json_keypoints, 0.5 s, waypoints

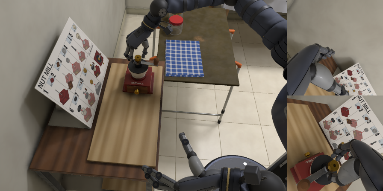R 575 -419 189, 0 -1 -100, 92 40 -1, 36, tips 15 21 124, 24 72 126, 7 73 125, -10 40 66, -22 39 60. L 534 100 363, 54 -84 -9, -79 -54 29, 96, tips 15 12 123, 21 -106 124, 4 -106 125, -13 -107 122, -28 -104 102. Base. Camera 598 330 900, -4 -60 -80, -100 7 -1
{"right": {"points": [575.1, -418.0, 309.2, 548.8, -430.0, 189.4, 600.3, -407.3, 189.0], "thumb": [14.6, 21.4, 124.3], "index": [24.1, 72.4, 125.7], "middle": [6.5, 72.8, 125.2], "ring": [-9.8, 40.0, 65.7], "little": [-21.6, 39.0, 59.9]}, "left": {"points": [469.3, 200.8, 373.2, 488.1, 69.0, 379.3, 580.0, 131.6, 346.2], "thumb": [15.0, 12.0, 123.1], "index": [21.1, -105.7, 124.2], "middle": [4.0, -106.2, 125.3], "ring": [-12.6, -106.9, 121.5], "little": [-28.2, -104.4, 102.2]}, "base": [0.0, 0.0, 0.000]}

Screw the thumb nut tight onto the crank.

{"right": {"points": [575.7, -419.5, 308.8, 568.9, -447.6, 189.0, 581.8, -393.0, 188.5], "thumb": [13.9, 21.1, 124.3], "index": [24.1, 72.5, 125.7], "middle": [6.5, 72.7, 125.1], "ring": [-9.8, 40.1, 65.9], "little": [-21.4, 39.0, 59.9]}, "left": {"points": [469.8, 200.9, 372.9, 488.5, 69.1, 379.0, 580.4, 131.7, 345.8]}}
